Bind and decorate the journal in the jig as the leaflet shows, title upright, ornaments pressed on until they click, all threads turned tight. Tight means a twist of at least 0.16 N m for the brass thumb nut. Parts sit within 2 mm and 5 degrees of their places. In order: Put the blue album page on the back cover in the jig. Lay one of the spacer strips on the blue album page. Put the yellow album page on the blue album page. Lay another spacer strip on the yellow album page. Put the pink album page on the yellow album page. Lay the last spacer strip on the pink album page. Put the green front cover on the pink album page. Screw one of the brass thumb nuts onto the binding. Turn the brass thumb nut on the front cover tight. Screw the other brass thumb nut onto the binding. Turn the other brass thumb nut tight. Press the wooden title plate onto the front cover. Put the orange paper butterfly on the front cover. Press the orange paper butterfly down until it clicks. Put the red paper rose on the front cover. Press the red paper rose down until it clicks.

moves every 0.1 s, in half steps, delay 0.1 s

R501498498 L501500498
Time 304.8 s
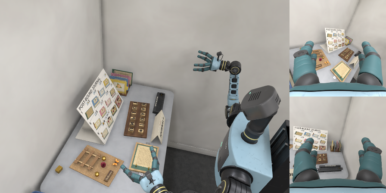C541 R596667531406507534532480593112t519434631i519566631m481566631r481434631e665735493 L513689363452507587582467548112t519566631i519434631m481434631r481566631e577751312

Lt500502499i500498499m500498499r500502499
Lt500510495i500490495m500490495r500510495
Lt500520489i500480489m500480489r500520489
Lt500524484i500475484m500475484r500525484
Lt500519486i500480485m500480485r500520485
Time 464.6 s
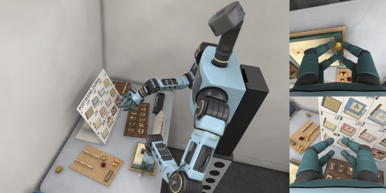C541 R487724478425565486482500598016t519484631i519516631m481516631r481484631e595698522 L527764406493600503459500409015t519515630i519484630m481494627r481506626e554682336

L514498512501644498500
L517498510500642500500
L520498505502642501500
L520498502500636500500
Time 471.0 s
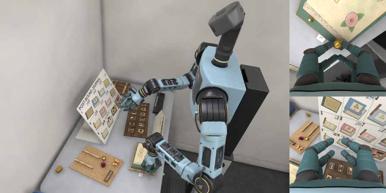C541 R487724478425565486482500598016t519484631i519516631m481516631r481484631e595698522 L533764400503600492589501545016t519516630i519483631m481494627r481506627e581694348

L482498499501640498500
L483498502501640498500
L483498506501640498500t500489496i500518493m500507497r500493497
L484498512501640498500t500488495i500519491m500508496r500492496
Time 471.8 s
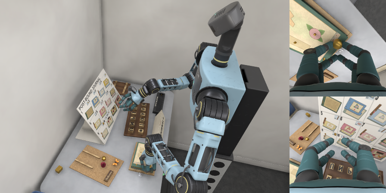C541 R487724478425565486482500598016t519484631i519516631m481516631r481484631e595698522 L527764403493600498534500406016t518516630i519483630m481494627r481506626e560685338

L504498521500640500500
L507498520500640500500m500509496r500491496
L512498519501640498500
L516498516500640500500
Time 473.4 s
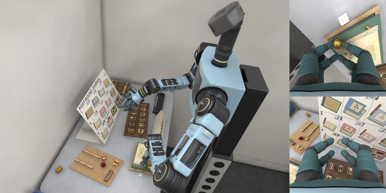C541 R487724478425565486482500598016t519484631i519516631m481516631r481484631e595698522 L534764408505600506425500566016t518516630i519484630m481494627r481506627e540674337

hold
L502498501500492500500t500491497i499514495m500506497r500494497
L502498501500484500500t500497499i500505498m500502499r500498499
L498498503500466500500t500501500i500499500m500499500r500501500
L495498504500444500500t500503500i500497500m500497500r500503500
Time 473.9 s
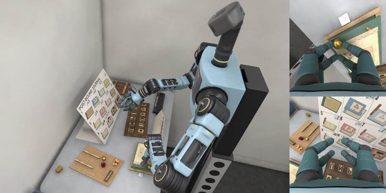C541 R487724478425565486482500598016t519484631i519516631m481516631r481484631e595698522 L534764408505600506421500561017t518517630i519483630m481494627r481506627e540674337

L490498506500412500500t500503500i500496500m500496500r500504500
L485498505499384502500m500497500r500503500
L483500502499368502500i500500499
L480500498500362500500i500501500m500495501r500505501
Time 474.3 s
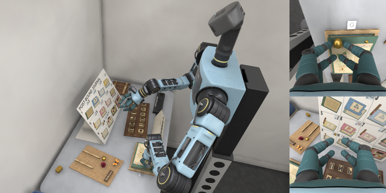C541 R487724478425565486482500598016t519484631i519516631m481516631r481484631e595698522 L532764409501600508401501512024t518520630i519480630m481490627r481510627e543676337

L481500494500360500500i500501500m500494502r500506502
L483498490500358500500i500499501m500493502r500507502
L487498486499358502500m500494503r500507503
L490498485499358502500t500501501m500495502r500506502
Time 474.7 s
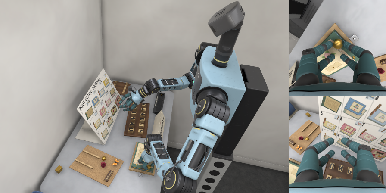C541 R487724478425565486482500598016t519484631i519516631m481516631r481484631e595698522 L528764407496600506425501434024t518520630i519480630m481484629r481516629e549679336

L494500483499360502500m500496502
L497500480500360500500i500499500m500497501r500503501
L501500478500360500500
L505500480500358500500
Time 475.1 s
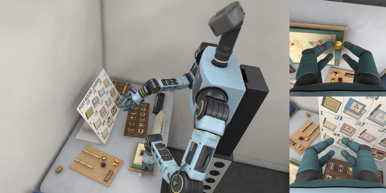C541 R487724478425565486482500598016t519484631i519516631m481516631r481484631e595698522 L527764404493600500500500400026t518521631i519479631m481480631r481521631e555683337

L510500483499358502500m500499500
L513500485499358502500
L517498487499360502500e548522516
L520498489499360502500e549522519
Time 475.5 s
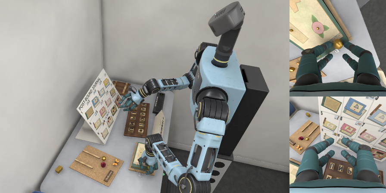C541 R487724478425565486482500598016t519484631i519516631m481516631r481484631e595698522 L528764401495600495575500434026t518521631i519479631m481479631r481521631e563687338

L522498494500360500500
L524500498500360500500
L523500504500360500500
L522500506497358501500
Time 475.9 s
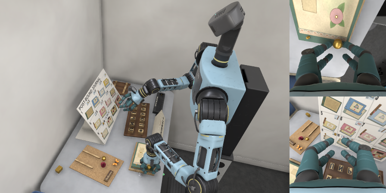C541 R487724478425565486482500598016t519484631i519516631m481516631r481484631e595698522 L532764400501600493599500512026t518521631i519479631m481479631r481521631e573691342

L519500511497358501500
L517500514497360501500
L513500517500360500500
L511500518500360500500e565514576
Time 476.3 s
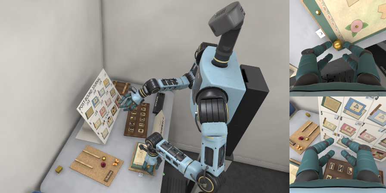C541 R487724478425565486482500598016t519484631i519516631m481516631r481484631e595698522 L535764402507600496556500583026t518521631i519479631m481479631r481521631e585695352

L507500520499360502500e561510583
L502498522497360501500e557506590
L497498521497360501500e552500599
L494498519498368499500e543496598
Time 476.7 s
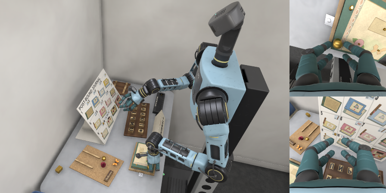C541 R487724478425565486482500598016t519484631i519516631m481516631r481484631e595698522 L535764405508600502475500597026t518521631i519479631m481479631r481521631e596698366

L495500513500406500500
L499500506
L500500500499486502500
hold
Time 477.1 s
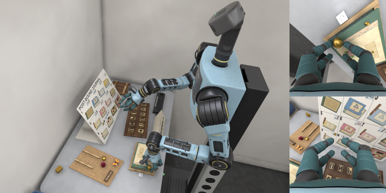C541 R488724478425565486482500598016t519484631i519516631m481516631r481484631e595698522 L534764407506600506430500572026t518521631i519479631m481479631r481521631e602697379

hold
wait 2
Lt500494500i500504500m500505500r500495500
L501500498500502500500
L501500498500504500500i500504500m500505500r500495500
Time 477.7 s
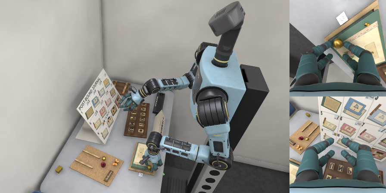C541 R487724478425565486482500598016t519484631i519516631m481516631r481484631e595698522 L534764407506600505430500572025t518520631i519479631m481479631r481521631e602697379

L501500498500506500500t500498499i500501500m500501500r500499500
L504500498500510500500t500493497i500508497m500508497r500492497
L504500498500518500500t500488495i500516494m500515494r500485494
L506500494500532500500t500486494i500519492m500518492r500482492
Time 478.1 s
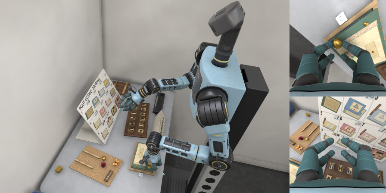C541 R487724478425565486482500598016t519484631i519516631m481516631r481484631e595698522 L534764407506600505433500574019t518517631i519482631m481484631r481516631e602697379

L507498492500552500500t500486494i500520492m500514493
L507498488500584500500t500491497i500512495m500502499r500498499e471502433
L505498482500614500500i500513495m500502499e457502413
L503498479500632500500t500490496i500515494m500503498r500497498e446498405
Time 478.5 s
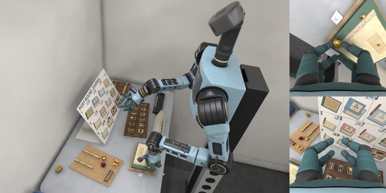C541 R487724478425565486482500598016t519484631i519516631m481516631r481484631e595698522 L535764406507600503456501590017t518516630i519483630m481494627r481506627e600697373

L499498477501638498500i500516493m500505497r500495497e441492406
L497498477501640498500i500516494m500505498r500495498e435486412
L491500479501642498500t500489496i500517493m500506497r500494497e431482419
L488500484503642499500t500488496i500519492m500508497r500492497e429478427
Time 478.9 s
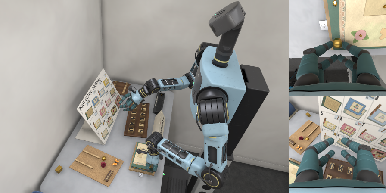C541 R488724478425565486482500598016t519484631i519516631m481516631r481484631e595698522 L535764402507600496535501594016t518515630i519483630m481494627r481506627e590697357

L485500487502642501500
L483498490500640500500m500507497r500493497
L481498494500640500500t501489496i500517493m500506497r500494497
L479498500501640498500t501491497i500515494m500504498r500496498
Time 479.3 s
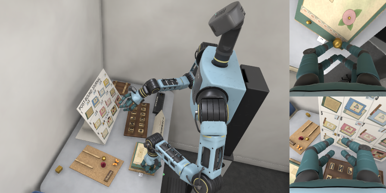C541 R487724477425565486482500598016t519484631i519516631m481516631r481484631e595698522 L533764400502600492593501536016t518515630i519483630m481494627r481506627e578693346

L481498505501640498500t500492497i500513495m500502499r500498499
L483498509501640498500t500493498i500512496m500501500r500499500
L486498513501640498500t500494498i500511496m500500499r500500499
L488498516501640498500m500500499r500500499
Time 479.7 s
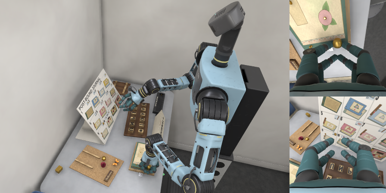C541 R487724477425565486482499598016t519484631i519516631m481516631r481484631e595698522 L529764400496600493589500454017t518516631i519482630m481493627r481507627e567688340

L491498520500640500500i500510497m500499500r500501500
L497498521500642500500i500512496m500501500r500499500
L502498522500642500500t500490496i500516494m500505498r500495498
L506498522501640498500i500517493m500506497r500494497
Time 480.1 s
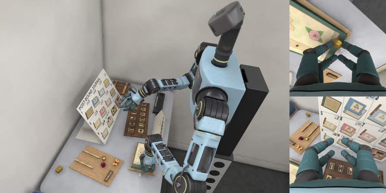C541 R487724478425565486482500598016t519484631i519516631m481516631r481484631e595698522 L526764403492600498525500403017t519516631i519482630m481492627r481508627e558684337

L510498519501640498500m500505498r500495498
L515498518501640498500t500491497i500515494
L517498514500640500500
L521500512500640500500
